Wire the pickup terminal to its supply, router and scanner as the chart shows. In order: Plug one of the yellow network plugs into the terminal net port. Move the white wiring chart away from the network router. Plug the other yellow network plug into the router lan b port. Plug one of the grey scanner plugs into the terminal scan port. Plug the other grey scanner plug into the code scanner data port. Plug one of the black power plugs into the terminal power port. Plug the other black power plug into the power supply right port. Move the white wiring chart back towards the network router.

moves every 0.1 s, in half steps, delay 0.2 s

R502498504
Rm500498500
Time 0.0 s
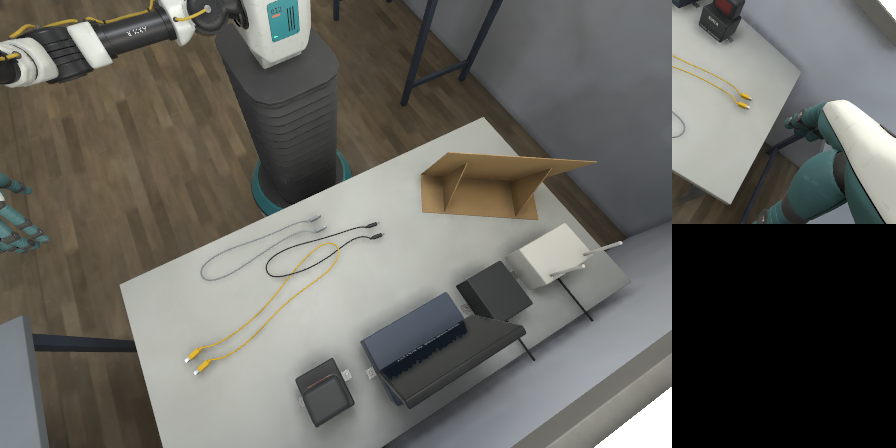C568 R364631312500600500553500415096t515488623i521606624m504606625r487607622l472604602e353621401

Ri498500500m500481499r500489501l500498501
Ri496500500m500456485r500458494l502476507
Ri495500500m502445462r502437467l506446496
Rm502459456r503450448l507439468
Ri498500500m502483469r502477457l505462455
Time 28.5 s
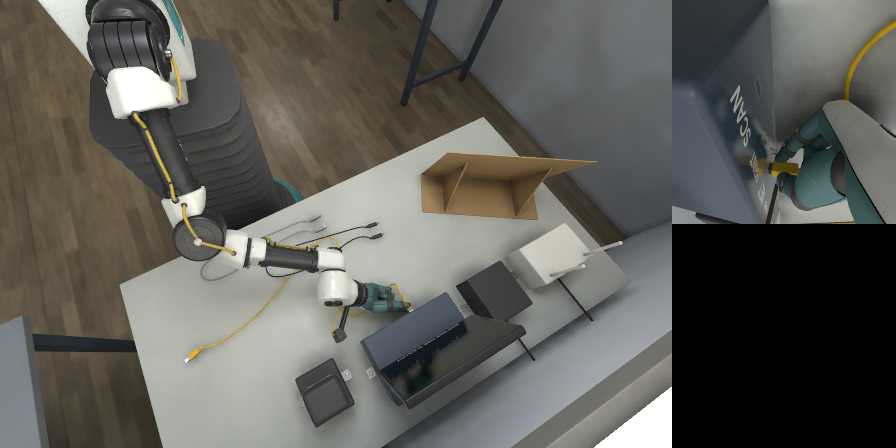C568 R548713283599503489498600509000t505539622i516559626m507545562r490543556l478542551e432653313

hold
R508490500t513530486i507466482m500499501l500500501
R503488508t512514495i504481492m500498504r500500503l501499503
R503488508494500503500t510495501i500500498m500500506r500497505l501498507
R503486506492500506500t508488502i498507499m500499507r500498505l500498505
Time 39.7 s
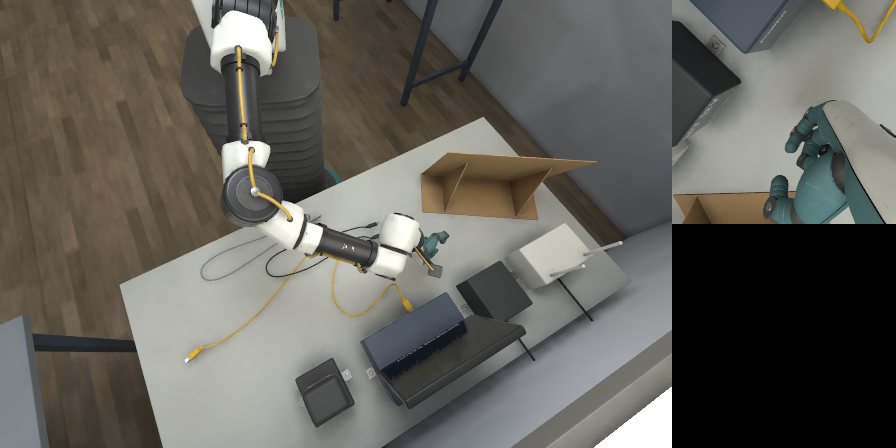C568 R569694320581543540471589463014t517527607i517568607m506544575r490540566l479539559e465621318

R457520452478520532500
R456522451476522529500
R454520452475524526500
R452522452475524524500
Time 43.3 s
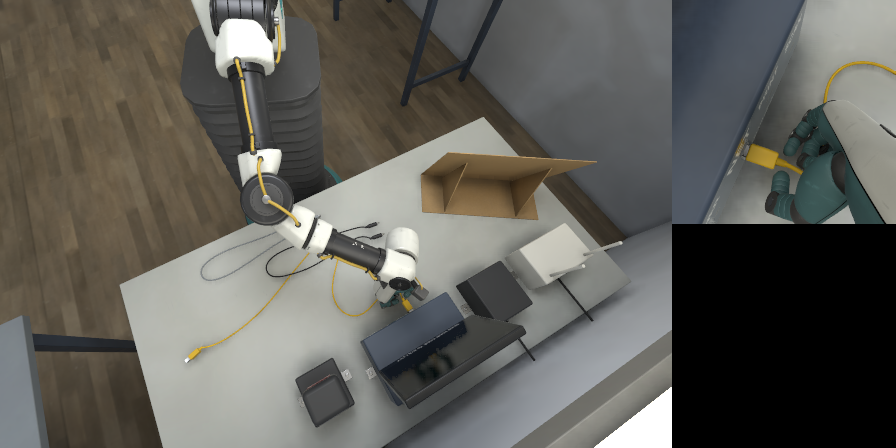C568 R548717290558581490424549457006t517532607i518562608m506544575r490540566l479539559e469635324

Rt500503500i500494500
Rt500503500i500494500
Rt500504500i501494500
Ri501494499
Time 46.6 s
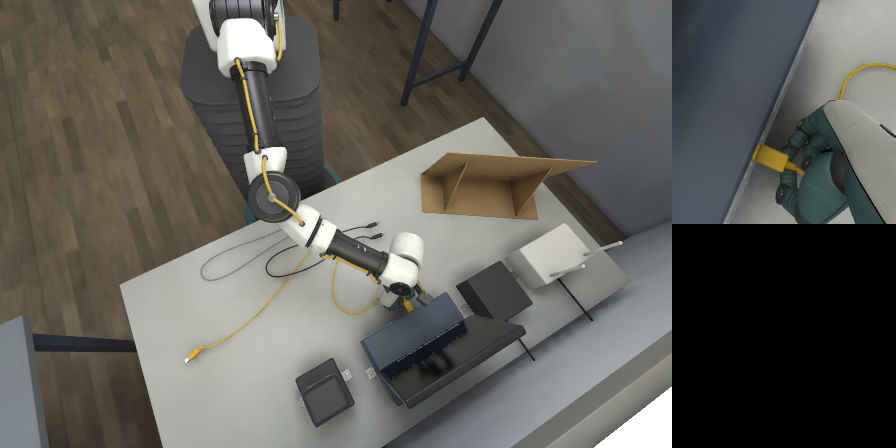C568 R550717288558581490424550458000t513540606i520549608m507545563r490543556l478542551e472638326

R497480494
R496480496t506511494i503488491
hold
hold
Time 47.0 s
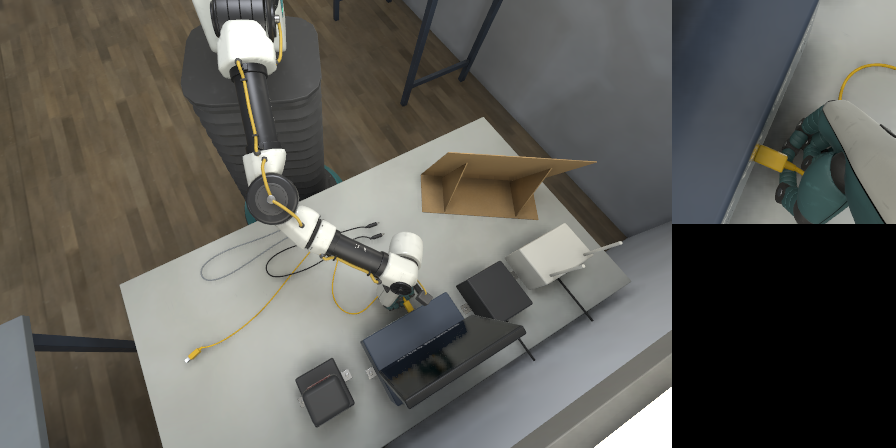C568 R550717288558581490424550458000t513540606i520548608m507545563r490543556l478542551e470637325

hold
R494480500t506512493
R492480506
hold
hold
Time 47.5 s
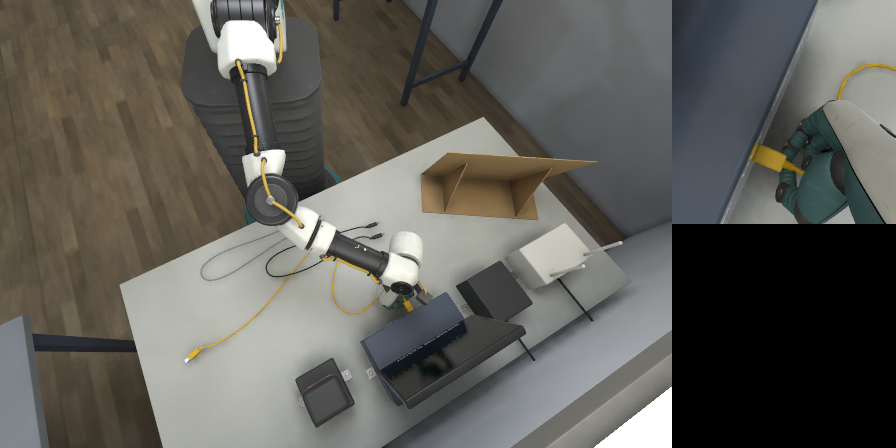C568 R549717288558581490424549457000t513541607i519549609m507545563r490543556l478542551e470636325

hold
hold
hold
hold
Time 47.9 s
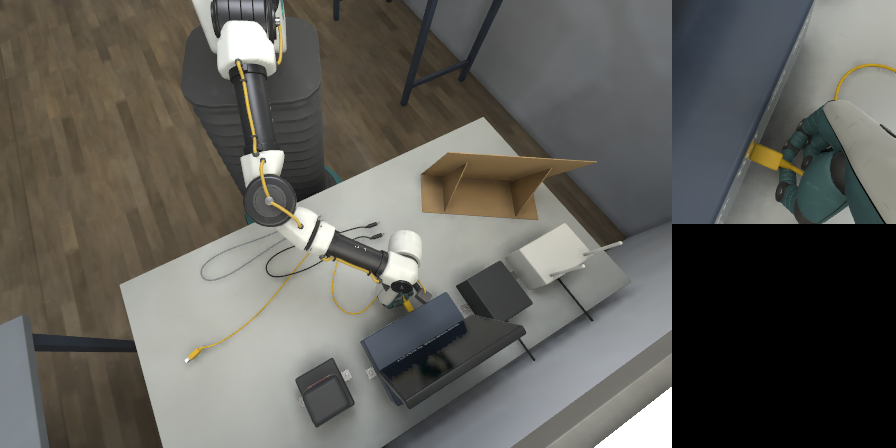C568 R549717289558581490424550458000t513541607i519549609m507545563r490543556l478542551e470636325

hold
Rt505505495i501495494m500500502r500499502l500499501
Rt504494499i499509498m500499504r500499504l501498506
Rt503486500i498518499m500499509r500498508l501498505
Rt502484501i495520500m500500507l500499503
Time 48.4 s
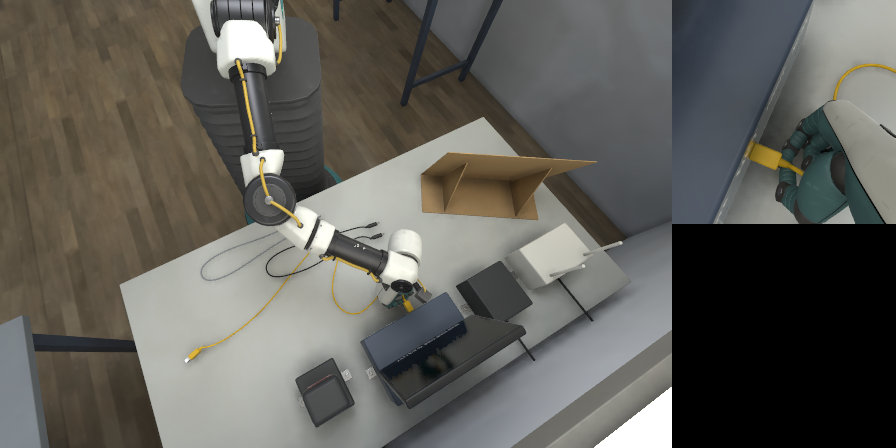C568 R549717289558581490424549458000t514541607i520549608m507545563r490542556l478541551e470636325

Rt501487501i496516500m500500507r500499505l500500502
R497498500t500495500i497506500l500500502
Rt500500499i499500500r500500502
R499492504l500500502
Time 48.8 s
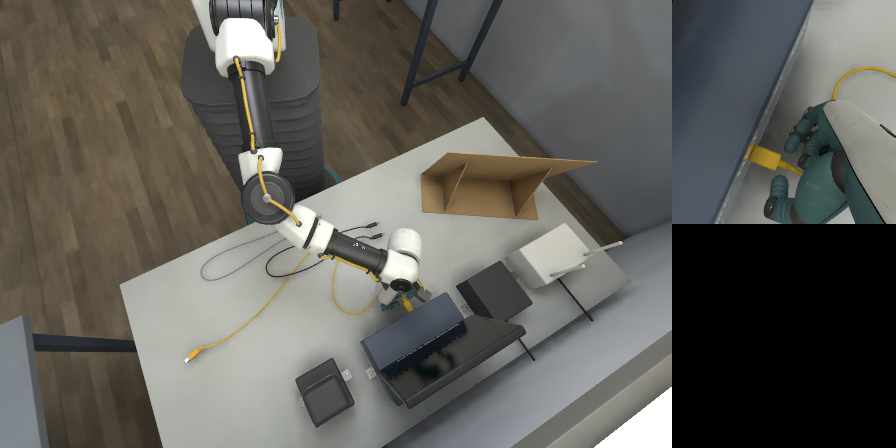C568 R548715289558581490424549457016t517525607i517569607m507544572r490540564l478539556e469635324

R493472513i500498500
R485452525
R481444535l501500501
R481452535
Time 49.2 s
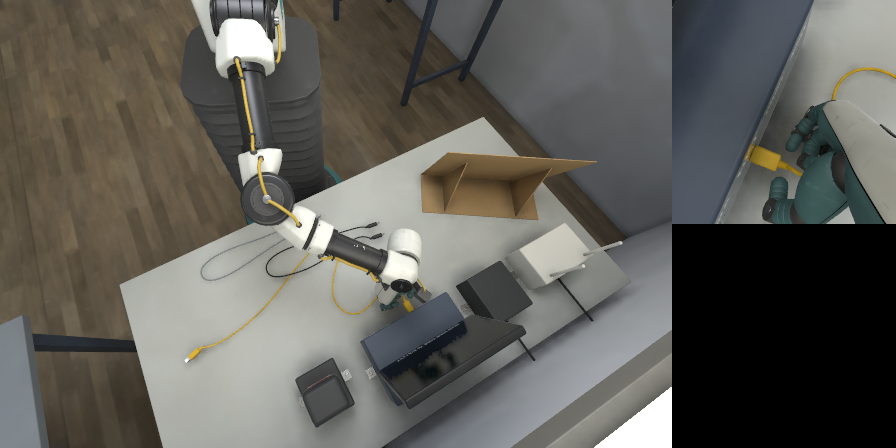C568 R548714289558581490424549457016t517525606i517569607m507544574r490540566l478539559e469634323

R490472523
R495488512
hold
hold
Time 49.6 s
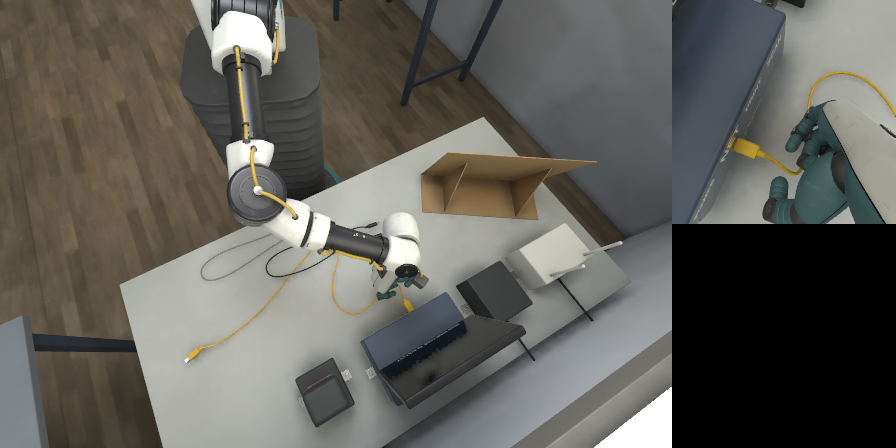C568 R545706295558581490424549457016t517525606i517569607m507544574r490540566l479539560e466621318

hold
Rt500499501i500501502m500500501
Rt501494509i500508511m499500512
Rt500481516i501522517m498514534
Rt499470515i504531513m499537546
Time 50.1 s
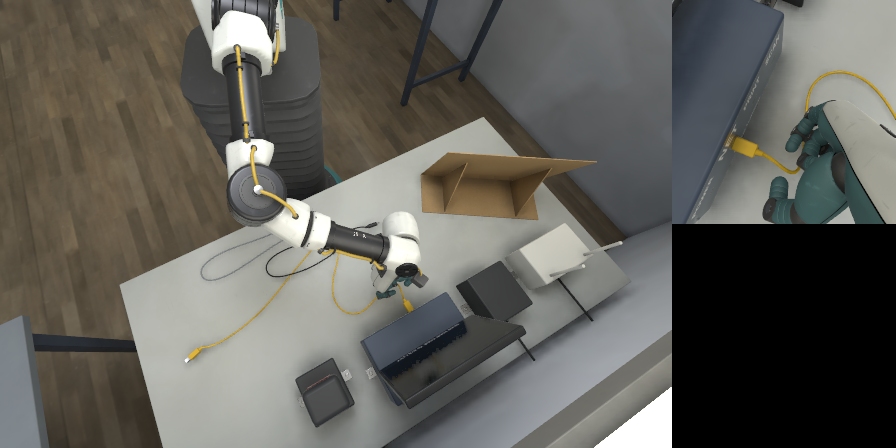C568 R545706295558581490424549457017t517525607i517570609m507544575r490540566l479539560e466621318

Rt500471508i506523506m501557536
Rt499481501i506511501m502542516
R500496503t498491499i503505499m501528502
hold
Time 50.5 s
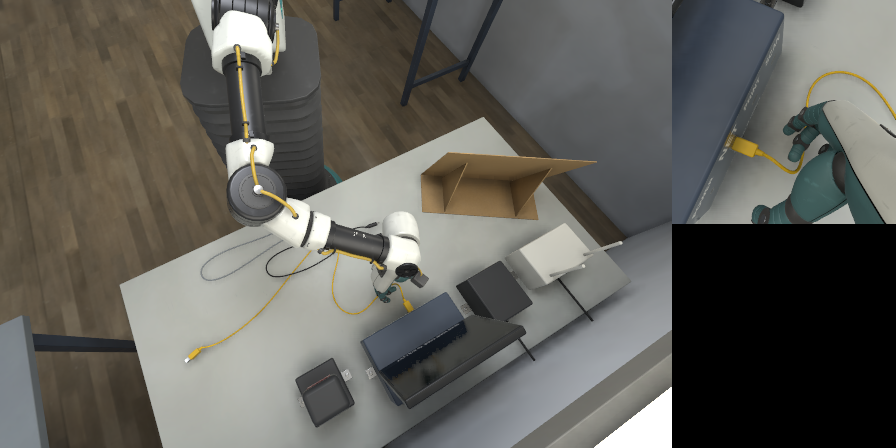C568 R545706295558581490424549457078t517496624i520601625m505578623r490540566l479539560e466621318

Rm500507500
hold
R506484503499496501500t500512501i500489500m500488500
R516460504497490503500t500517501m500488500
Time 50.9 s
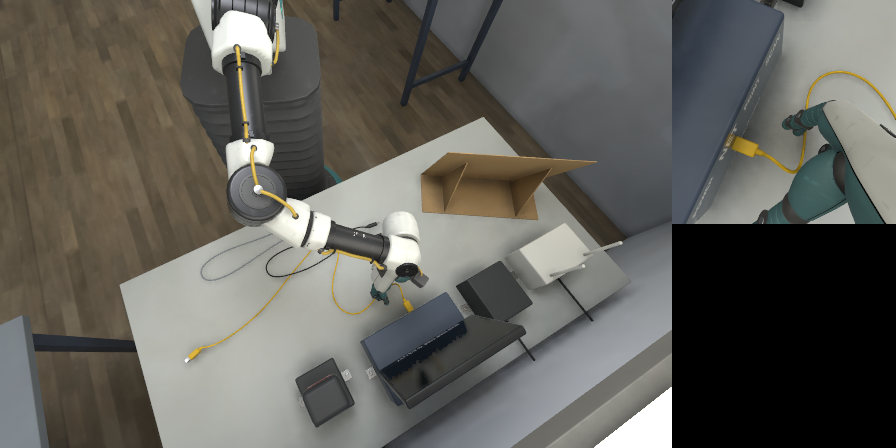C568 R545706295558581490424549457096t515488623i523604625m506606625r490540566l479539560e466621318

R528430505495482509500t500515501i501489500m500489500
R538406506492476512500t500513500i501490500m500488500
R546390507491470513500t500514500i500488500m500488500
R545382504491468513500t500514500i500489500m500488500
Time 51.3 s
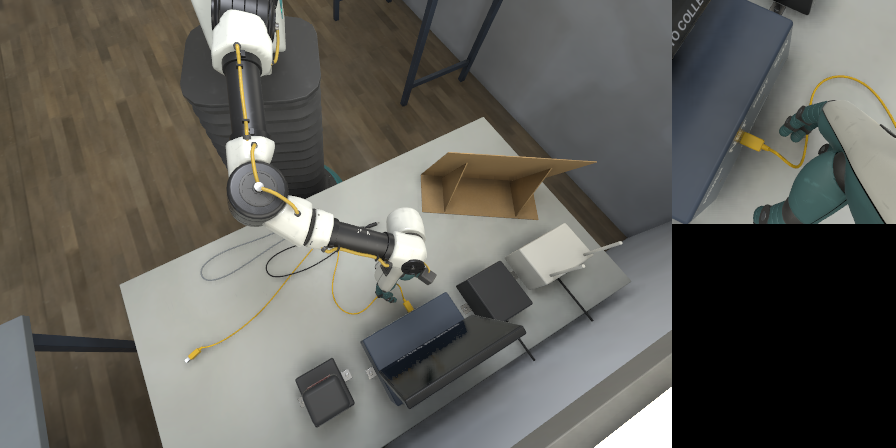C568 R549698295556582493426546450073t515504624i524591625m506593625r490540566l479539560e469616317

R541382503492468512500t500504500i500490500m500488500
R538380503490468510500t500502500i500495500m500495500
R534380502489468509500t500502500i500496500m500495500
R530380503490466507500
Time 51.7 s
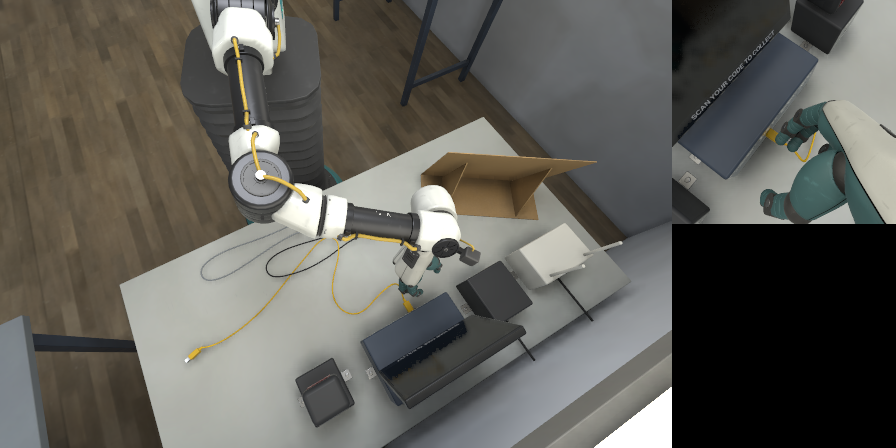C568 R556679296551586498434538436047t515517624i524578626m506579626r490540566l479539560e472610317

R526380502490466507500i500497500r500500499
R524378503490464507500t501509499i499494499m500494499r500500498l500500498
R520376502489464506500t500501500i500500499m500500499r500500499l500499500
R516378504489464503500i500502500m500501500r500500501l500500501
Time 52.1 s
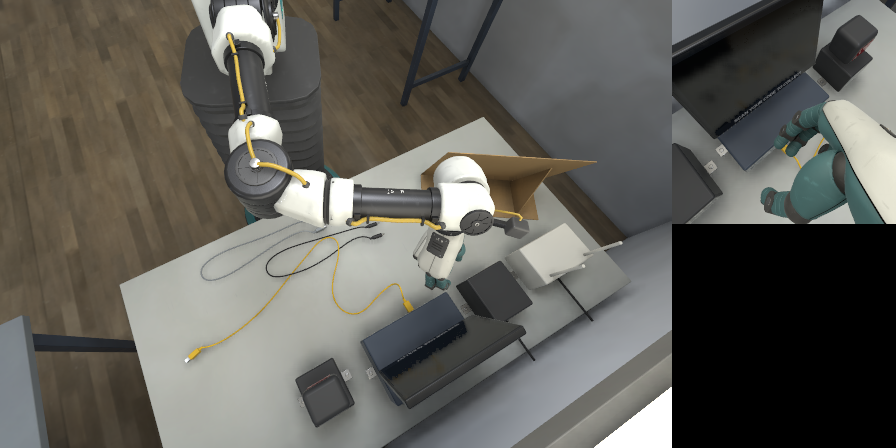C568 R562657296546589503447530420041t515519624i524574626m506575625r490540566l479539560e474603316

R510392504490470502500r500500501l500500501
R507410504493474502500
R504440504494482500500t500499500
R503470503
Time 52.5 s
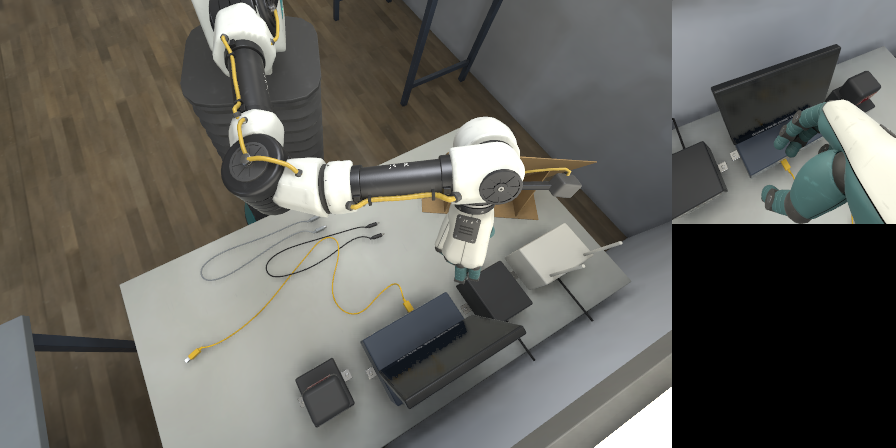C568 R565633296541591507468522408039t515520624i524574625m506574625r490540566l479539560e475601316

hold
hold
hold
B500501501
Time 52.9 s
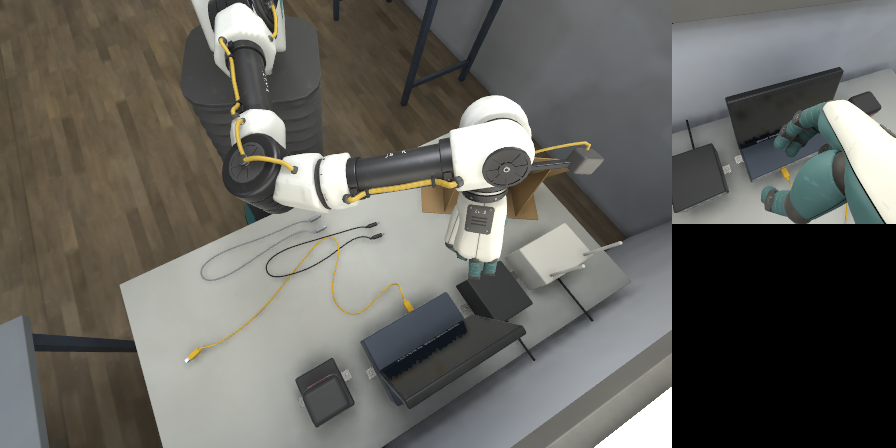C568 R565628296541591508474520406040t515519624i524574625m506574625r490540566l479539560e475600316

B506506507
B516516518
B528527530
B536536539
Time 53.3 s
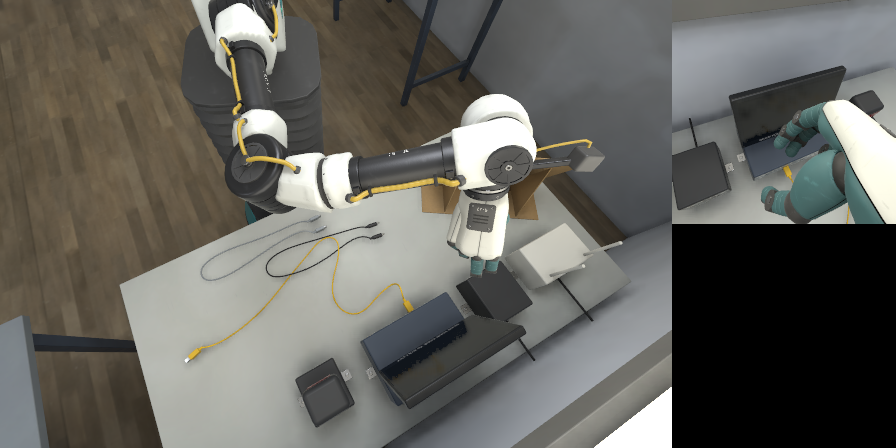C568 R569628300541591509476521405040t515519624i524574625m506574625r490540566l479539560e480600320

B540541543
B539540542
B533534537
B524525528
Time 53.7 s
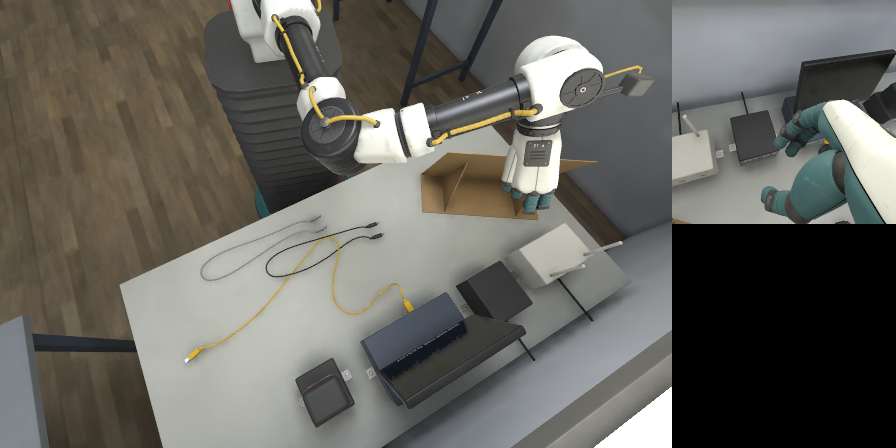C568 R601628336539591513487520403040t515519624i524574625m506574625r490540566l479539560e508601342

B512513515
hold
hold
hold
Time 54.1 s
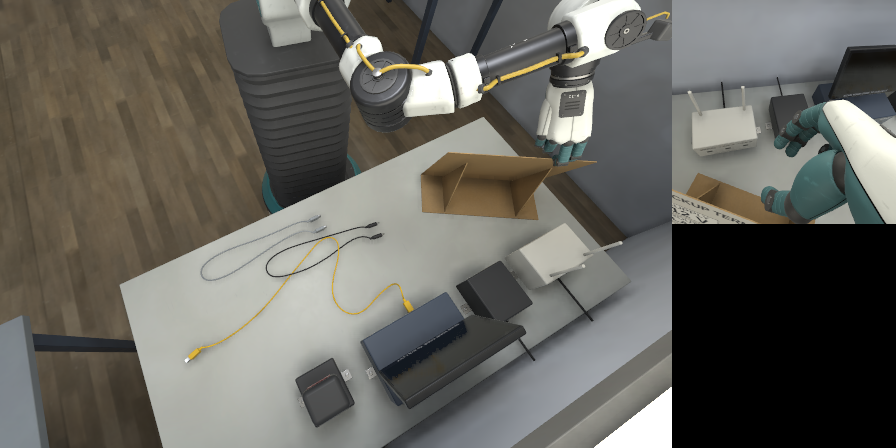C568 R612627351538591515492520402040t515519624i524574625m506574625r490540566l479539560e519599352

hold
hold
hold
hold
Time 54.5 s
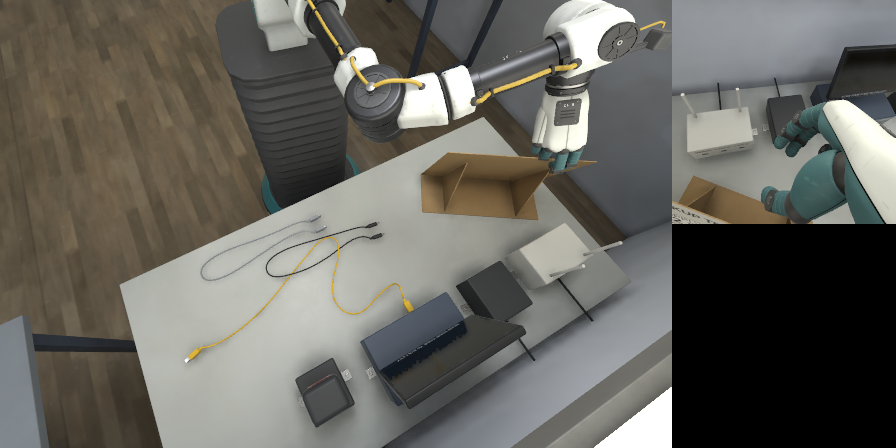C568 R610628348539591516492521402040t515519624i524574625m506574625r490540566l479539560e519600352

hold
hold
hold
hold
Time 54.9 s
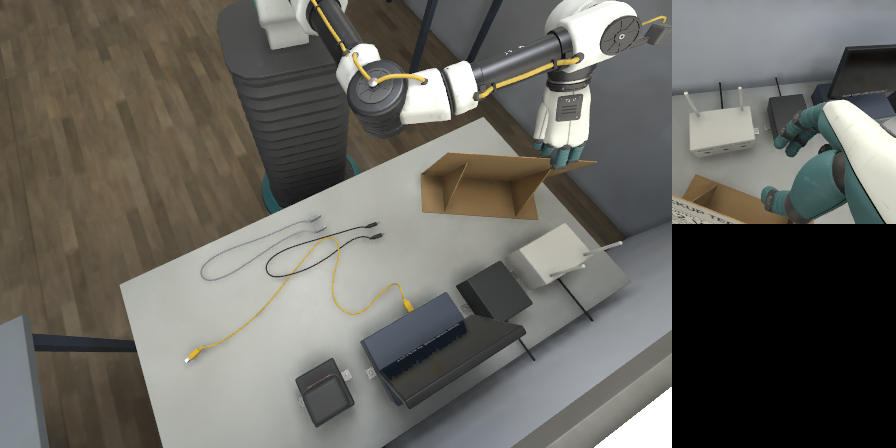C568 R611628349539591516492520402040t515519624i524574625m506574625r490540566l479539560e519600352

R505514515504496501500
R512536528510492501500
R518566542514488502500
R519580547514488502500
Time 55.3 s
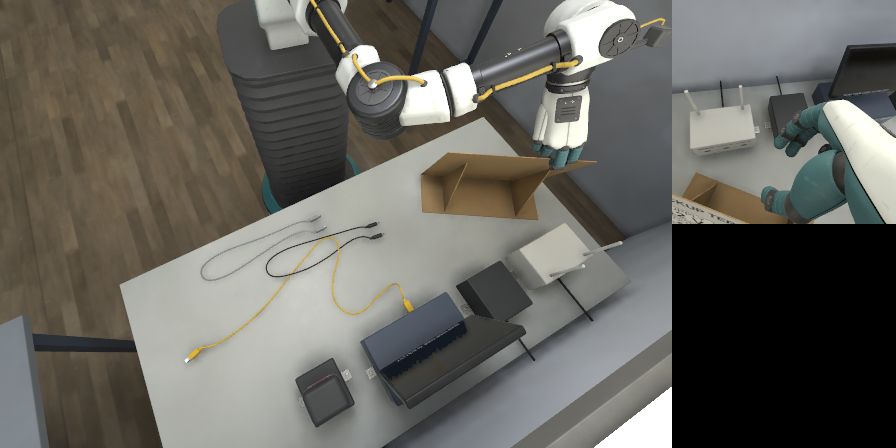C568 R611629350538591518493522403040t515519624i524574625m506574625r490540566l479539560e519601352

R514584549514488502500
R510578542511490502500
R505562532507494501500
R502546524504496501500
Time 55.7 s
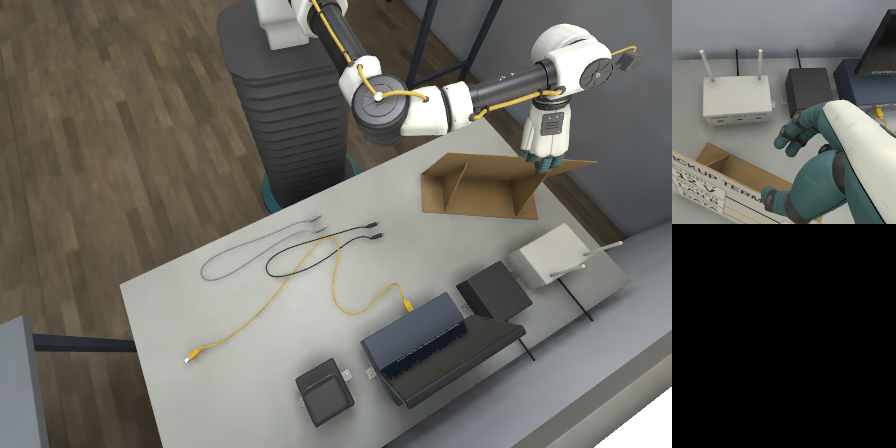C568 R615646360535589530501531405040t515519624i524574625m506574625r490540566l479539560e521609353

R501524514
R499508507
hold
hold
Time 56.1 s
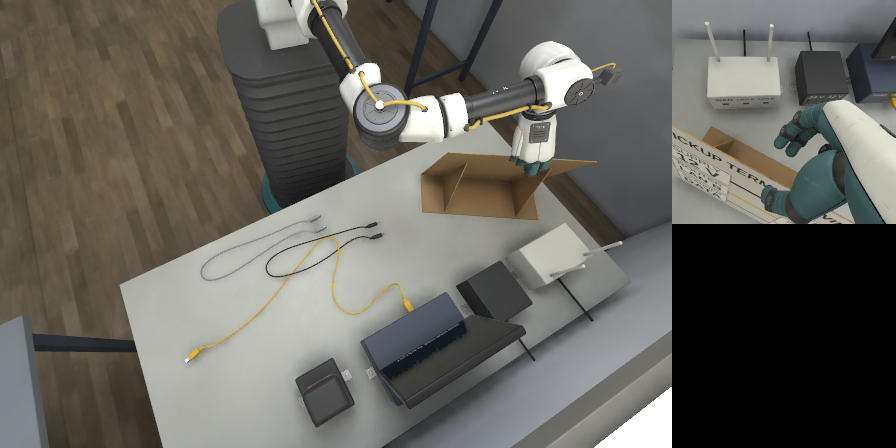C568 R615653363533589532502533406040t515519624i524574625m506574625r490540566l479539560e521613354

hold
R498518514501498501500
R498538526
R498548528
R499540521
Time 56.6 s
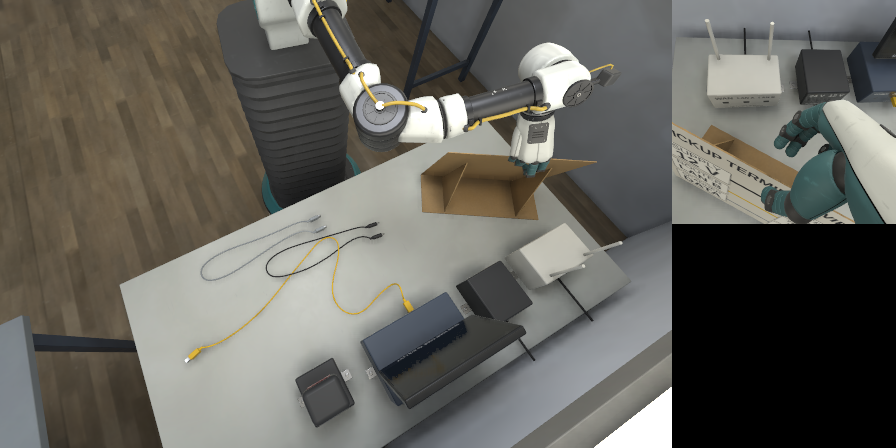C568 R615656365533589533503534406040t515519624i524574625m506574625r490540566l479539560e521615355

R501530514
R499522510
R499510507
hold
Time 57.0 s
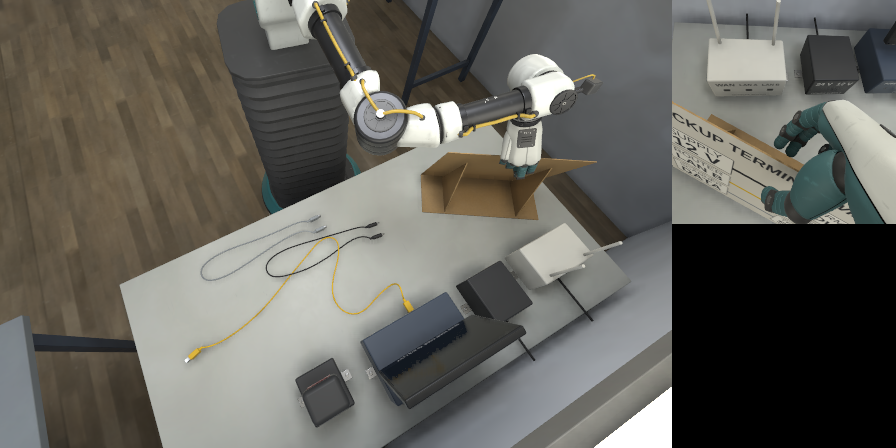C568 R615663368533589533503534406040t515519624i524574625m506574625r490540566l479539560e521620356

hold
Rt500505500i500495500m500495500
hold
Rt500505500i500495500m500495500
Rt500504500i500495500m500495500
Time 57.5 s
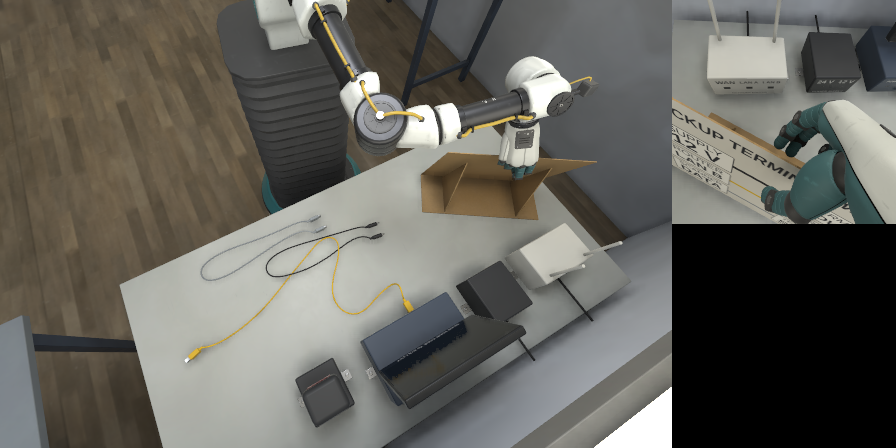C568 R615664368533589533503534406035t515522624i524572625m506572625r490540566l479539560e521620356

Rt500504500i500495500m500495500
Rt500504500i500495500m500495500
Rt500504500i500495500m500495500
Rt500504500i500495500m500495500
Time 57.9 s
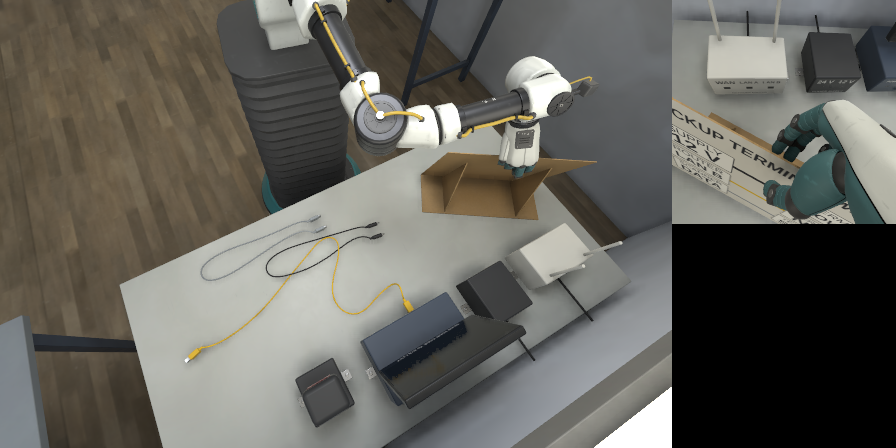C568 R615664368533589533503534406024t515527624i524566625m506565625r490540566l479539560e521620356

Rt500504500i500495500m500495500
Rt500504500i500495500m500495500
Rt500504500i500495500m500495500
Rt500505500i500494500m500495500
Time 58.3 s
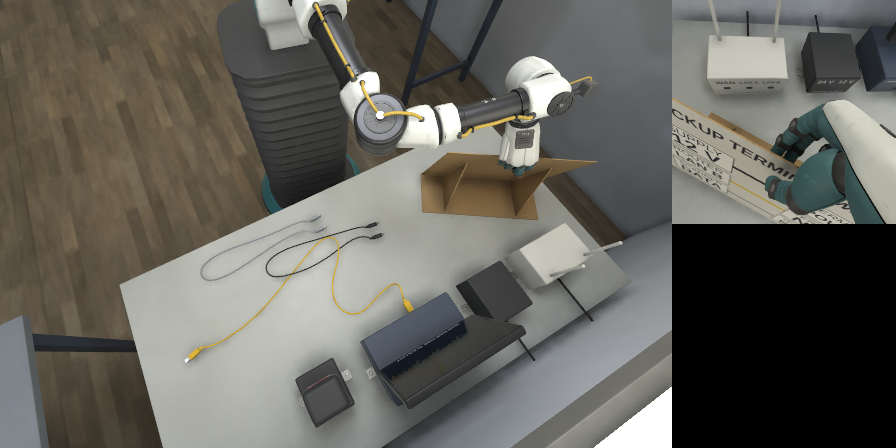C568 R615664368533589533503534406014t515531624i524560626m506560625r490540566l479539560e521620356

Rt499505500i500494500m500495500
Rt499505500i500499500m500495500
Rt500505500
Rt500501499i500497499m500499499
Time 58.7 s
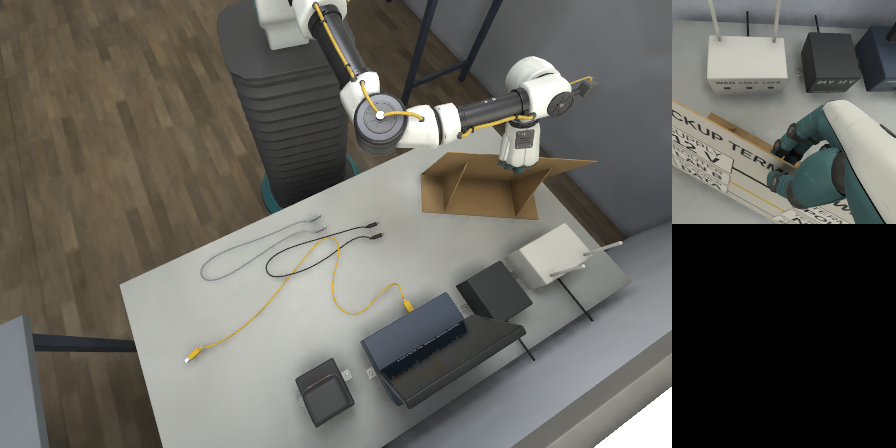C568 R615664368533589533503534406001t515537625i524554626m506553626r490540566l479539560e521620356

Rt501511496i498491498m500494497r500500499l500500499
Rt502521491i497487495m499489493r500500497l501500497
Rt503527487i496485493m499487492
Rr500500497l501501497
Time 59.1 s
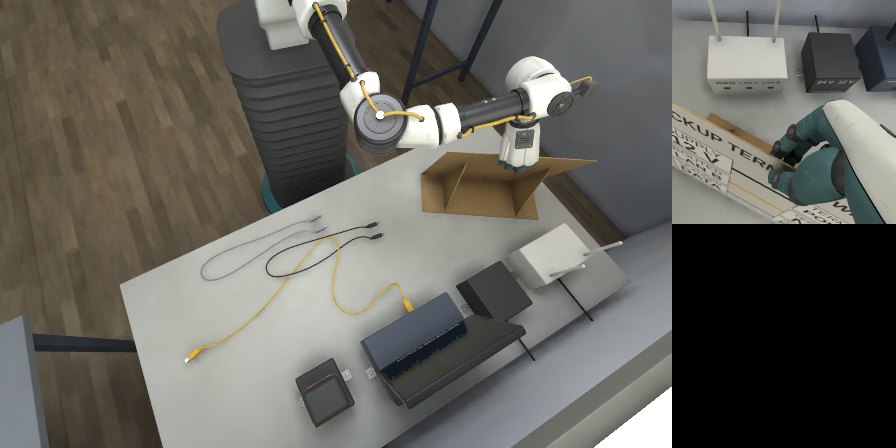C568 R615664368533589533503534406000t515539624i524552626m507551625r490540566l479539559e521620356

R499492501t504527487i496486494m500488493r500500497l501500497
R499484501r500500497l500500498
R499466504500498500500r500500497l500500498
R499448507
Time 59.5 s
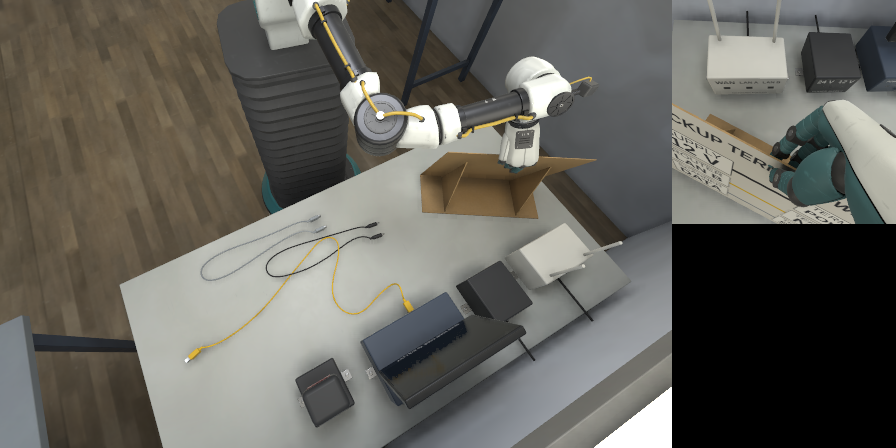C568 R615664368533589533503534406000t515540624i523552626m505550624r490540561l479539555e521620356

R495442526499492499500t502527488m497489494r500501497l500501498
R493456554499486499500
R490476578500480500500
R489490591501476501500r499501498l500501499
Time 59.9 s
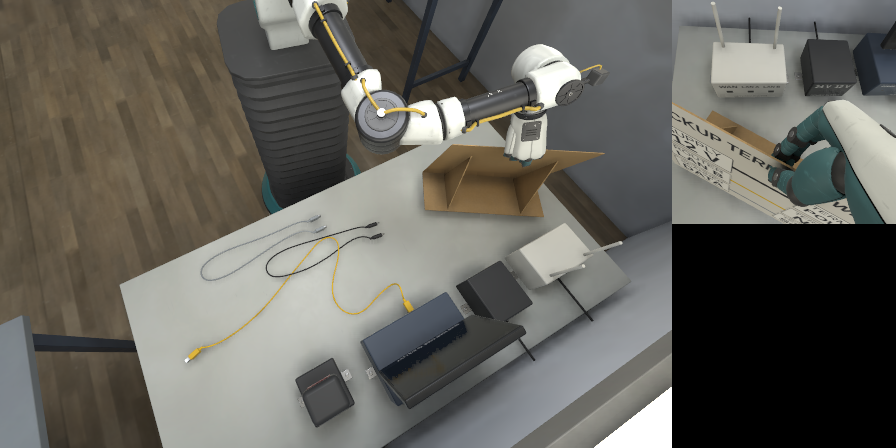C568 R615657369532589533504534406000t516540624i522551626m508550624r490540559l479540553e522617356

R490502584500478500500
R491514574501480499500
R493528551501486499500t502527487r500502499l500501499
R495534526
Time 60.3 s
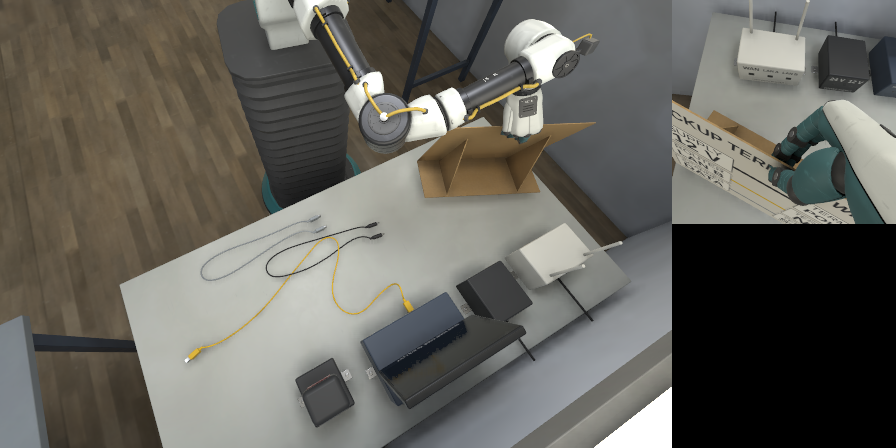C568 R613654384527589537518533407000t516540624i522552626m507550625r490542557l478541552e525623359

R497532509
R499524501
R499516501
R499510501
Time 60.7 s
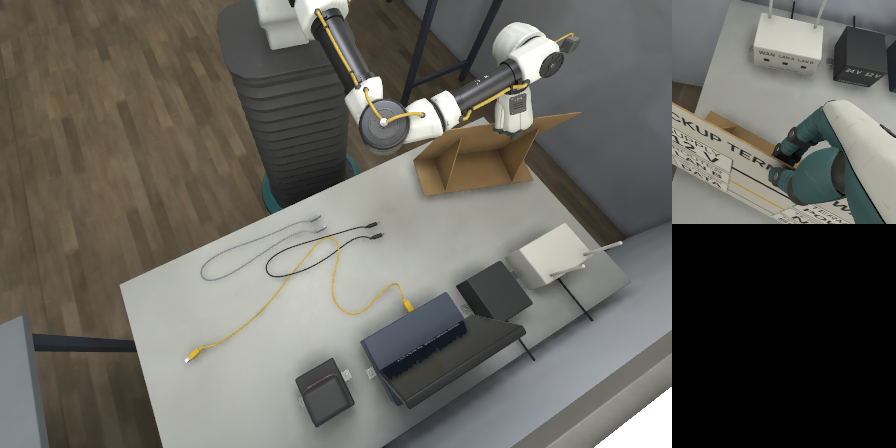C568 R612661391525588539524534409000t516540624i522552626m507551625r490543556l478542551e524628361

R497506503
hold
hold
hold
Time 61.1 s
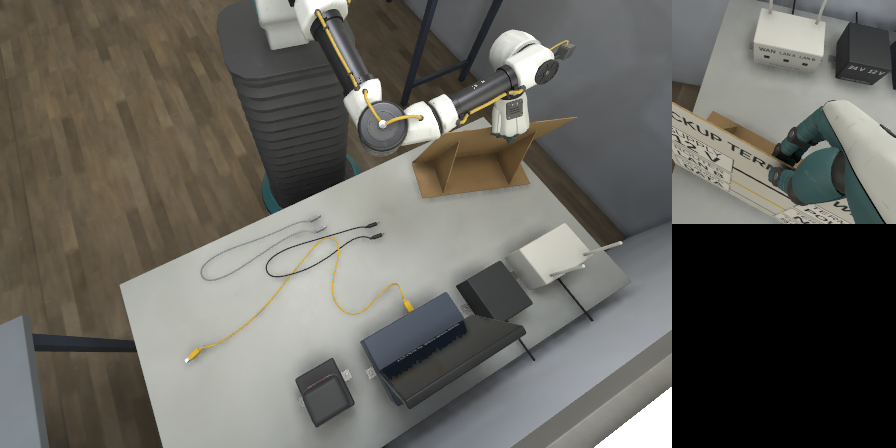C568 R612664391526588539523534409000t516540624i522552626m507551625r490543556l478542551e524628361

R499496501
hold
Rt501526487i498486494
hold
Rt500517493i498492496m498493496
R500496503t500503499i498498499m500499499
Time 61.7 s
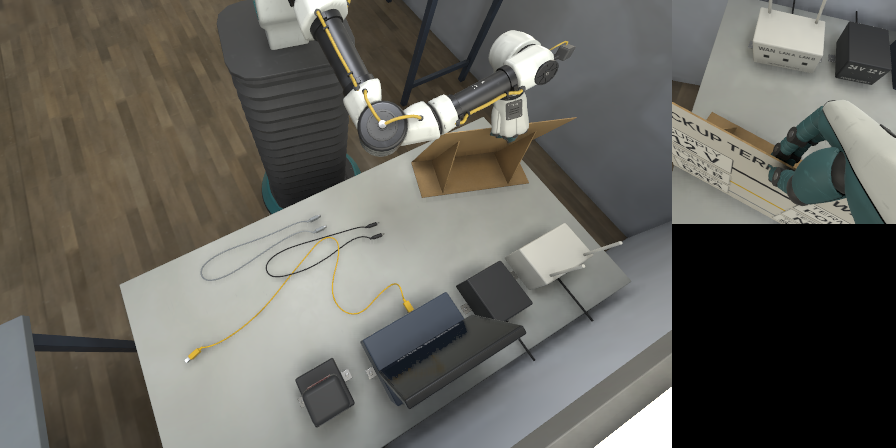C568 R612664391525588539523534409000t516540624i525551626m507551625r490543556l478542551e524628360

Rt500499500i498502500m500502500
Rt500496500i499504500m501503500
Rt500493500i499509500m501509500r500499501l500499501
Rt500486500i500516499m500517500r500499502
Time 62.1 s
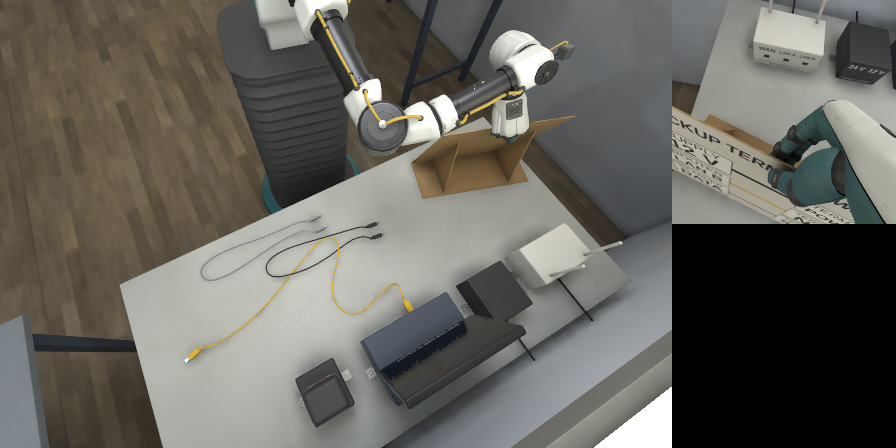C568 R612664391525588539523534409001t516537624i523554626m507553625r490543556l478542551e524628361

Rt500490500i501512500m500516500r500498506l501498505
Rt500495500i501506500m499507500r500499504l501499503
Rr500497504l501499506
Rm499498500r500499505
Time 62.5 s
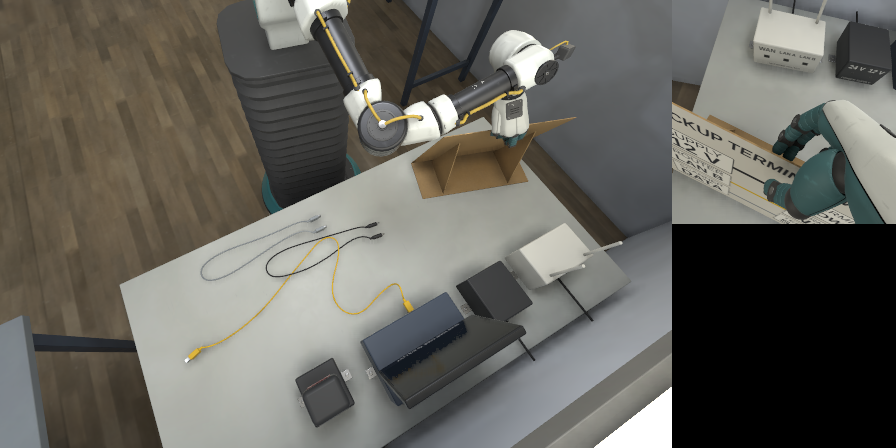C568 R612664391525588539523534409028t515526624i523568625m507570625r490541560l478540555e524628361

R499488499l500499504
R500466492r500501503
R501446484
R502440483
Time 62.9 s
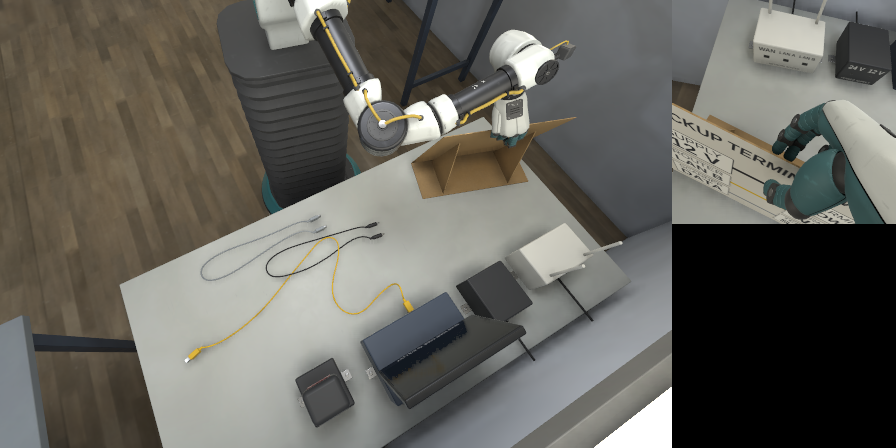C568 R612662390525588539523534409026t516526624i523568625m506568625r490540565l478539559e524627360

R501450487
R501470493
hold
R499496501
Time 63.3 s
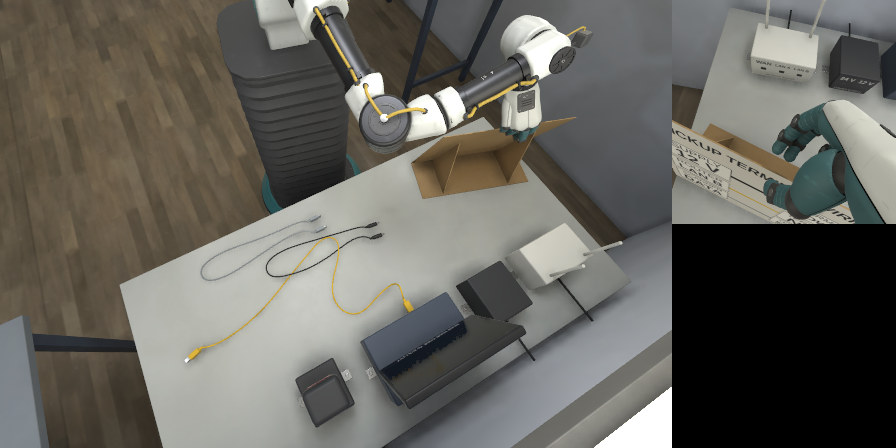C568 R613653387525588539523534409026t516526624i523568625m506568625r490540566l478539559e525622359

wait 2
Rt499497501i500504501m500497499
Rt499487502i498515502m499486490
Rt499474501i496528501m499476471
Rt500468499i494531498m500481463
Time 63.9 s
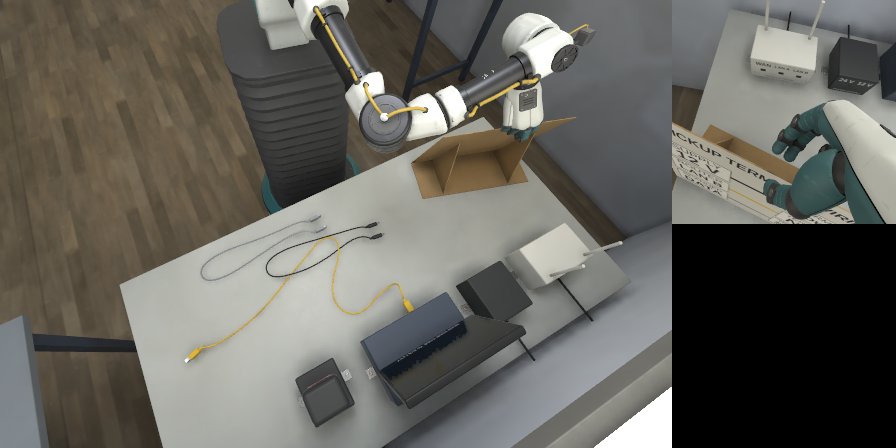C568 R613653387525588539523534409029t515524625i523570626m506566624r490540566l478539559e525622359

Rt501474497i494522496m501490466
Rm501499479
Rm500500489
hold
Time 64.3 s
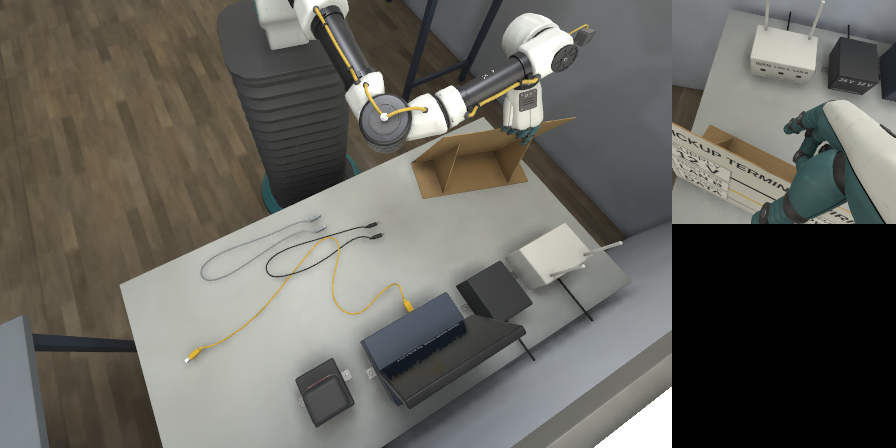C568 R613653387525588539523534409065t515493625i517602625m506543586r490540566l478539559e525622359

Rm500500498
hold
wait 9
R494494483497508503500t499514502i499491501
R487492464496518504500t499516502i499488501
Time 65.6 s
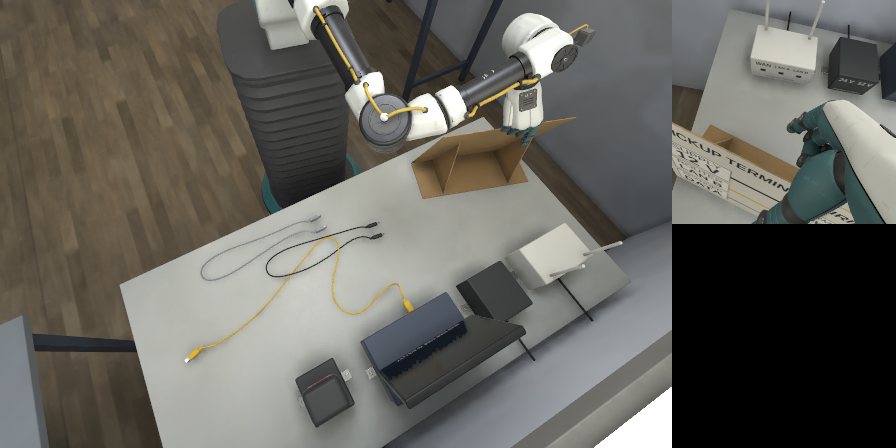C568 R613653387525588539523534409070t516488623i516603625m506543575r490540566l478539559e525622359

R480492443495530506500t500514501i500490500
R472496433493536507500t500509499
R468500432492540509500t500508499i500494499
R466506433493542510500t500511500i500490500
